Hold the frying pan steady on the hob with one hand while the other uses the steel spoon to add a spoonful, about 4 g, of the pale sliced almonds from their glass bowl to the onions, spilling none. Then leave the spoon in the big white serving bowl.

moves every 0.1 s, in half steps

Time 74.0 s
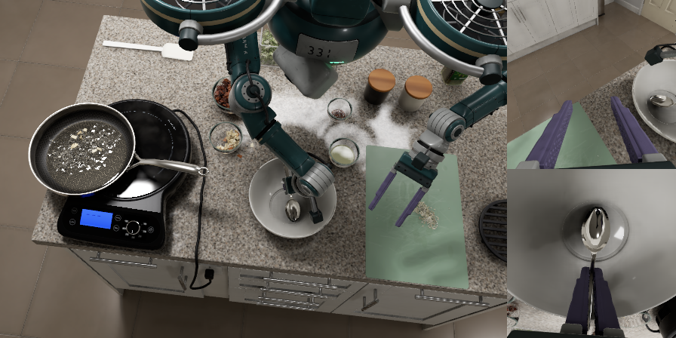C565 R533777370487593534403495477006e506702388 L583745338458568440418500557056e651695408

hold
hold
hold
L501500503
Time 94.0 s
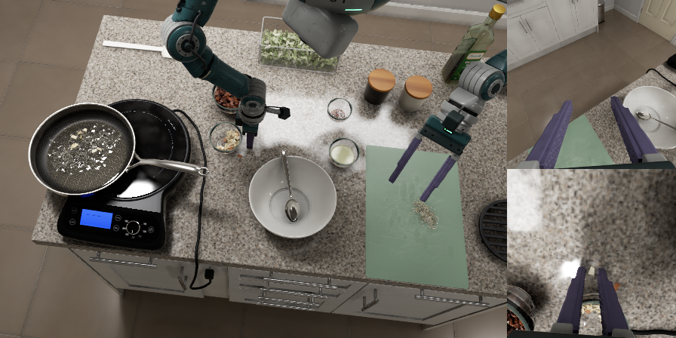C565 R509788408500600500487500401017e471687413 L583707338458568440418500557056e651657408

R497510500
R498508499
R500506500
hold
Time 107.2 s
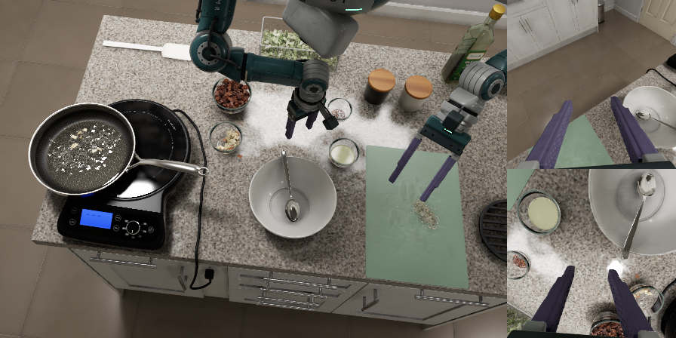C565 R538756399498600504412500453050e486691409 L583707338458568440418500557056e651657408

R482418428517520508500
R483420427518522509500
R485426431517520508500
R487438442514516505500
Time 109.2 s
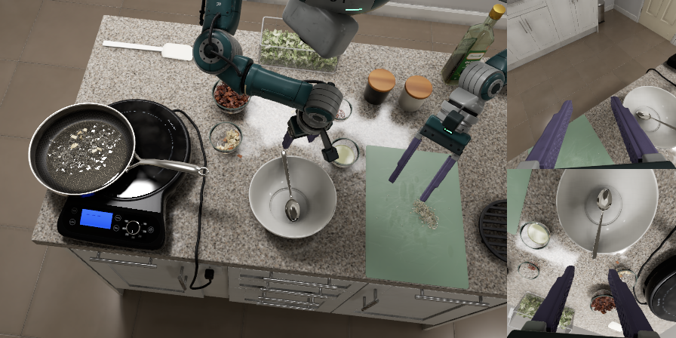C565 R535736380493598520405500469050e490677395 L583707338458568440418500557056e651657408

hold
hold
hold
hold
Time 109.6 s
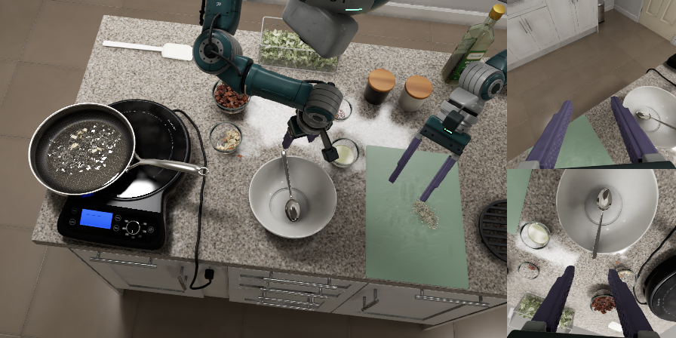C565 R535736380493598520405500469050e490677395 L583707338458568440418500557056e651657408

done
